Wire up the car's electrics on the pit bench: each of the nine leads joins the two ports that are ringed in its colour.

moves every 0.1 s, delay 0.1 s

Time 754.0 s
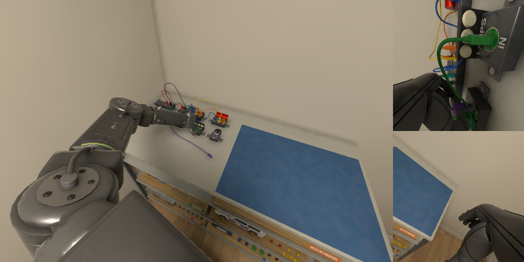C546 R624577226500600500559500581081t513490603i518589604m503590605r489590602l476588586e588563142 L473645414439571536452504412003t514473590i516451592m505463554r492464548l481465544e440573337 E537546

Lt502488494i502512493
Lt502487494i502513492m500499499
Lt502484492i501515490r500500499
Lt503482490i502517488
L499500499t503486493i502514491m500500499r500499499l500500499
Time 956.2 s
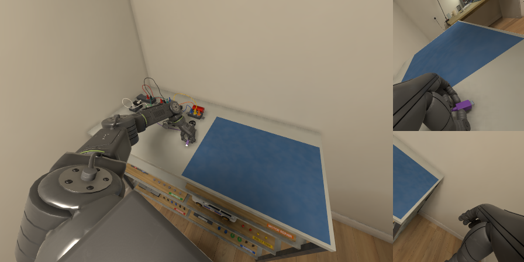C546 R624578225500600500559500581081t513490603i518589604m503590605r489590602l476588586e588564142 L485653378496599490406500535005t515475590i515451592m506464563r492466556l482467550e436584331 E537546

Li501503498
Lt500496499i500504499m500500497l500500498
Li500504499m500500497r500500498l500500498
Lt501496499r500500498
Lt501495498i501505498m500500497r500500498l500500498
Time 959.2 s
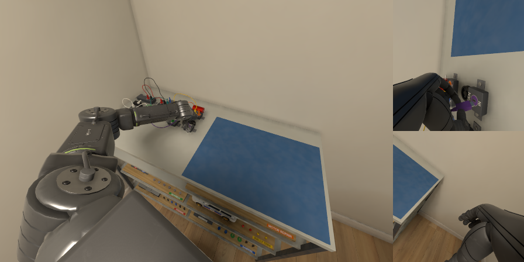C546 R624578226500600500559500581081t513490603i518589604m503590605r489590602l476588586e588564142 L483636400455583534427488433004t514473591i515452592m506462553r491464547l482465543e425576330 E537546

L499496514514480505500
L499497514513481505500
L500501513512483505500
L500508510511485504500
L500516506507490503500
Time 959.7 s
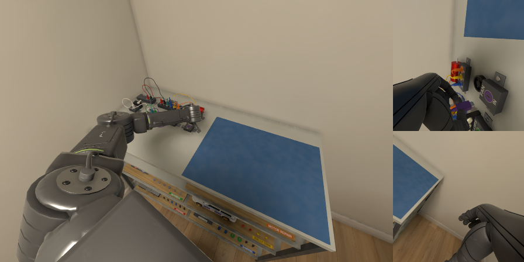C546 R624578226500600500559500581081t513490603i518589604m503590605r489590602l476588586e588564142 L483635406441573534448498415004t514473591i515452592m506462553r491464547l482465543e435582332 E537546

L500521502
L499516500
L499509500
L499502500501500500500
hold
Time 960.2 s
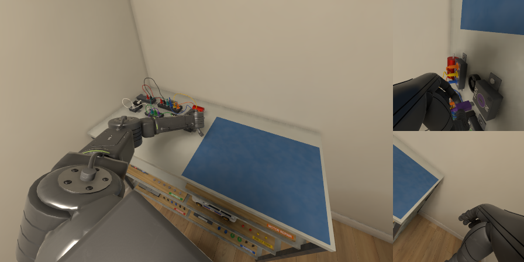C546 R624578225500600500559500581081t513490603i518589604m503590605r489590602l476588586e588564142 L483641407438571534452500412004t514473591i515452592m506462553r491464547l482465543e439586332 E537546

hold
hold
L501503498501499502500t503484492i503514492
L502506497501497503500t503484491i503514491
L503507497502496504500t503483491
L503506498i503515490
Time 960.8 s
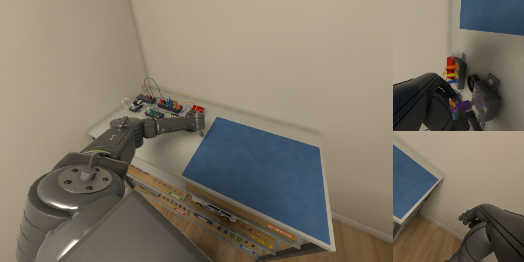C546 R624578225500600500559500581081t513490603i518589604m503590605r489590602l476588586e588564142 L483642407436569533454500411003t515473591i515452592m506462553r491464547l482465543e442587332 E537546

L502505499501498502500
L501504499
L499503499
L499502499
L498501499
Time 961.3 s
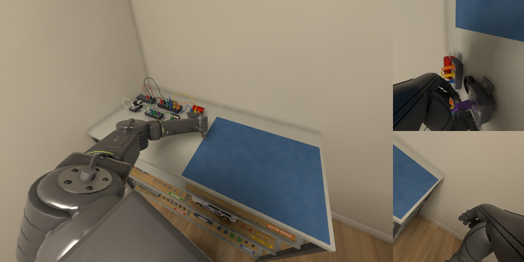C546 R624578225500600500559500581081t513490603i518589604m503590605r489590602l476588586e588564142 L484644407433567533456500410003t515473591i516452592m506462553r491464547l482465543e444588331 E537546

L498501500
hold
L497502500
L498502500
L499503499
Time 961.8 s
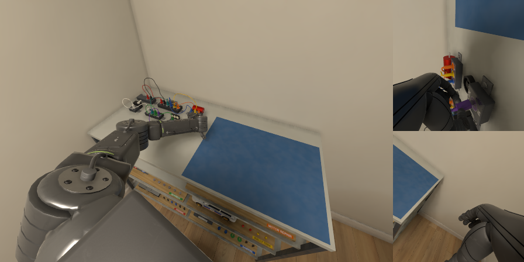C546 R624578226500600500559500581081t513490603i518589604m503590605r489590602l476588586e588564142 L484645407433567533456500410003t515473591i516452592m506462553r491464547l482465543e444588332 E537546

hold
hold
hold
hold
hold
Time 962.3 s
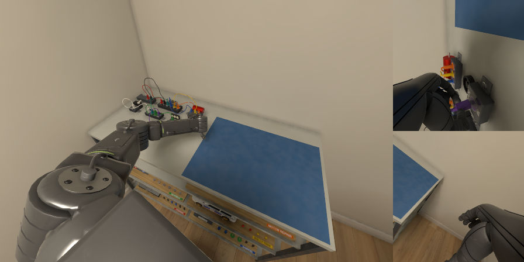C546 R624578226500600500559500581081t513490603i518589604m503590605r489590602l476588586e588564142 L484645407433567533456500410003t514473591i516452592m506462553r491464547l482465543e444588332 E537546

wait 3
L499500500
L499499500
L499498499
L498498499
L498498499499500501500
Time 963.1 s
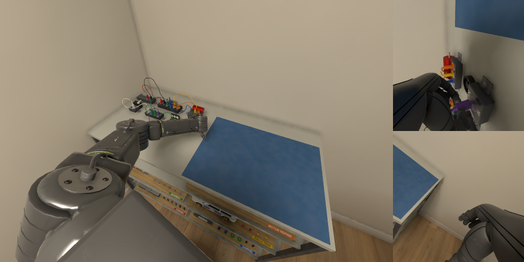C546 R624578226500600500559500581081t513490603i518589604m503590605r489590602l476588586e588564142 L484644407433567532456500410003t515473591i516452592m506462553r491464547l482465543e444588331 E537546

hold
L498499499499500501500
hold
hold
L499499500
hold
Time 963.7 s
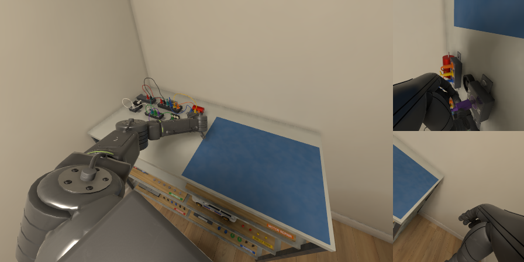C546 R624578225500600500559500581081t513490603i518589604m503590605r489590602l476588586e588564142 L483644406433567532456498410003t515473591i516452592m506462553r491464547l482465543e444588331 E537546

hold
hold
Lt502482490i503516489
L499500500501500501500t502481489i503517488
hold
hold
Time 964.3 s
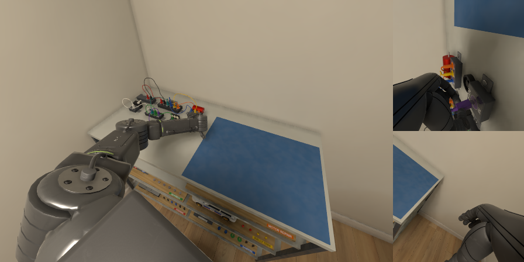C546 R624578225500600500559500581081t513490603i518589604m503590605r489590602l476588586e588564142 L483644407432566532456498410003t515473591i516452592m506462553r491464547l482465543e444588331 E537546

L499500499
L499501499
L499502499
L499503499
hold
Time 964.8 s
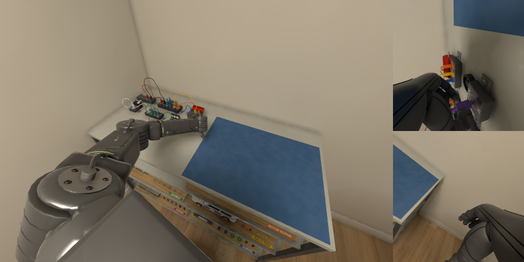C546 R624578226500600500559500581081t513490603i518589604m503590605r489590602l476588586e588564142 L483644407432566532456498410003t515473591i516452592m506462553r491464547l482465543e444588331 E537546

L500503499
hold
hold
hold
hold
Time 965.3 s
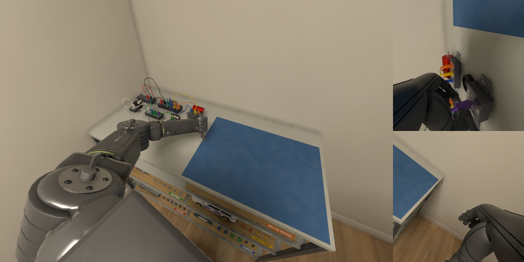C546 R624578226500600500559500581081t513490603i518589604m503590605r489590602l476588586e588564142 L483645407432566532456499410003t514473591i516452592m506462553r491464547l482465543e444589332 E537546

hold
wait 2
L499501499499501500500t504480488i504518487
L499500499499503500500t504479487
L500500499500504500500e496496502
L500500499500504500500
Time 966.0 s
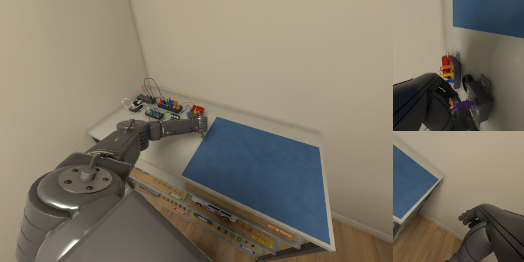C546 R624578226500600500559500581081t513490603i518589604m503590605r489590602l476588586e588564142 L483645407433566534454498411003t514473591i515452592m506462553r491464547l482465543e443588332 E537546

L500501499500503500500
hold
L500502499
L500503499
hold
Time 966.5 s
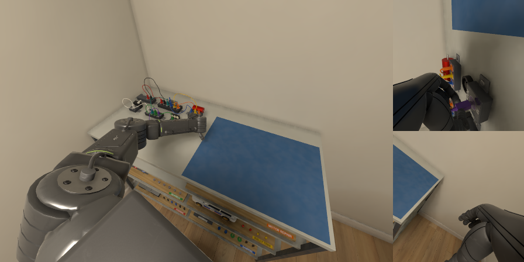C546 R624578226500600500559500581081t513490603i518589604m503590605r489590602l476588586e588564142 L484645407434566535451498413003t514473591i515452592m506462553r491464547l482465543e443587332 E537546

hold
hold
hold
hold
hold
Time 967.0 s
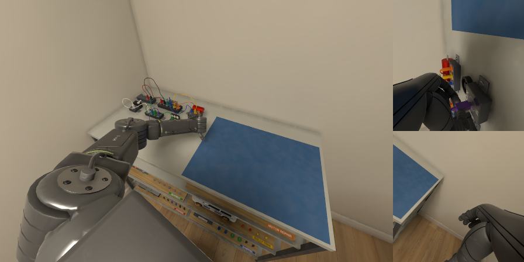C546 R624578226500600500559500581081t513490603i518589604m503590605r489590602l476588586e588564142 L484645407434566535451498413003t515473591i515452592m506462553r491464547l482465543e443587332 E537546

hold
Lt504477484i505521484
L498502500t504474481i506523481
hold
Li506523480
L497503500501500500500
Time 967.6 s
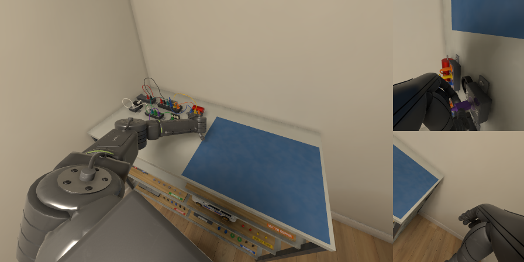C546 R624578226500600500559500581081t513490603i518589604m503590605r489590602l476588586e588564142 L484645407434566535451498413003t515473591i515452592m506462553r491464547l482465543e443587332 E537546

hold
L497504500
L498505500501500499500
L498506499502500499500
L498506499502500499500
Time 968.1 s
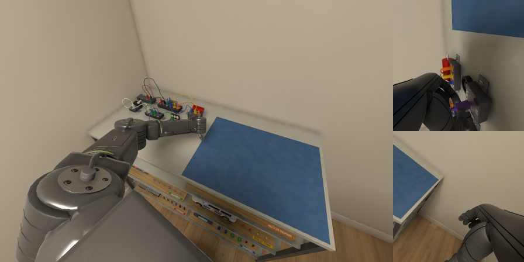C546 R624578226500600500559500581081t513490603i518589604m503590605r489590602l476588586e588563143 L483645407434566537451500413003t515472591i515452592m506462553r491464547l482465543e442588332 E537546

L498506499
hold
hold
L498504500
L498503500
L497502501
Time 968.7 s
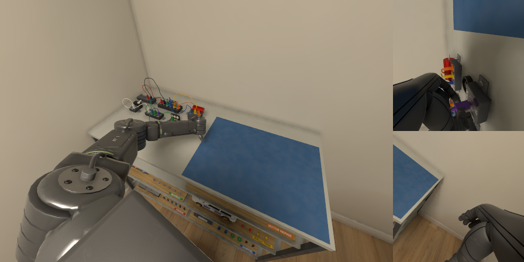C546 R624578226500600500559500581081t513490603i518589604m503590605r489590602l476588586e588563142 L483645407434565538451501413003t515472591i515452592m506462553r491464547l482465543e442588332 E537546

L496502501
L495502501
L495503501
L496504501
L497505500
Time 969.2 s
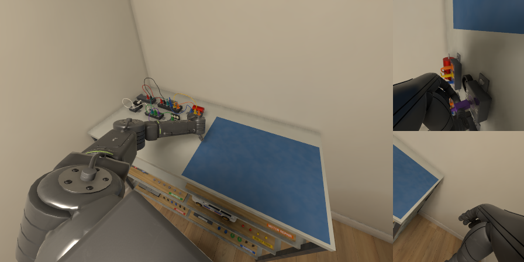C546 R624578226500600500559500581081t513490603i518589604m503590605r489590602l476588586e588563142 L483645407434566538451501413002t515472591i515452592m506462553r491464547l482465543e441588332 E537546

L498505500
L499506499
hold
hold
hold
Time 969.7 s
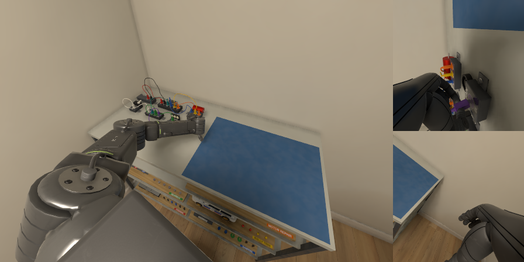C546 R624578226500600500559500581081t513490603i518589604m503590605r489590602l476588586e588563142 L482646407434565538451502413002t514472591i515452592m506462553r491464547l482465543e442588332 E537546

Lt505473478i507526477
Lt505471476i507527475
L500506499i508527474
Li508528473
L501505499
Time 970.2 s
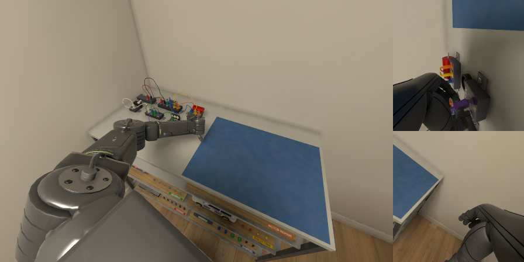C546 R624578226500600500559500581081t513490603i518589604m503590605r489590602l476588586e588563142 L482646407434565538451501413001t513470590i515450592m506462553r491464547l482465543e442588332 E537546

L501506499499500500500t507473477
L502507499
L502507499498500501500
L502507498
L502507498
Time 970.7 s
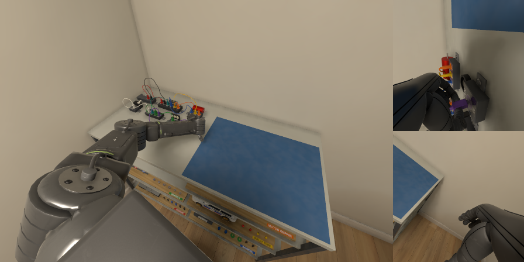C546 R624578226500600500559500581081t513490603i518589604m503590605r489590602l476588586e588564143 L483646407434566537452500413001t512469589i515449592m506462553r491464547l482465543e443588332 E537546

hold
hold
hold
hold
hold
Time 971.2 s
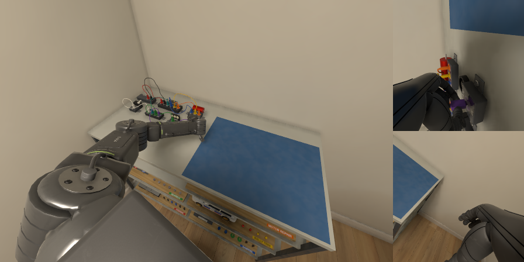C546 R624578226500600500559500581081t513490603i518589604m503590605r489590602l476588586e588563142 L483647407434565536452500412000t512468589i515449592m506462553r491464547l482465543e443588332 E537546

hold
hold
hold
hold
L500504499
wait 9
L499504498503501498500
L499504498506501497500t507475480i508530473
L498504497508500496500
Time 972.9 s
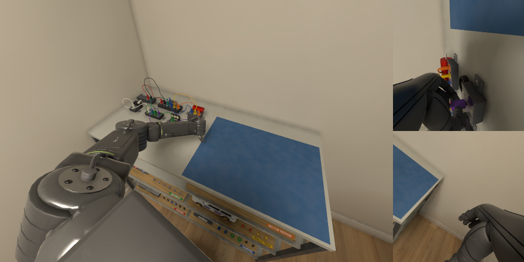C546 R624578226500600500559500581081t513490603i518589604m503590605r489590602l476588586e588563142 L483647407435565539451503413000t512468589i515449592m506462553r491464547l482465543e442589331 E537546

L498504497508500496500t507476481i508530475
L498504498506500496500
L499505499504500498500
Lt507476482
hold
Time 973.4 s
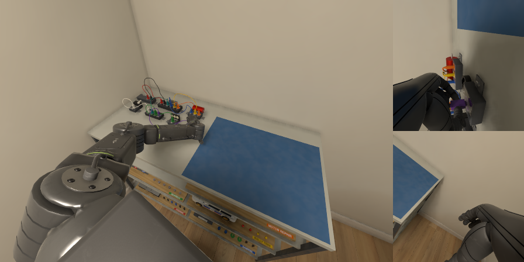C546 R624578226500600500559500581081t513490603i518589604m503590605r489590602l476588586e588564143 L483647407437564544452513413000t512468589i515448593m506462553r491464547l482465543e441590330 E537546

hold
L499503499t507477483i508529476r500499500
L499501499t506482488i506524483m500500502r500500501l500500501
L499500499t503495497i502511494m500501506r500501503l500501502
L499500499500500500500t502505501i500500498m500501507r500501505l501502506
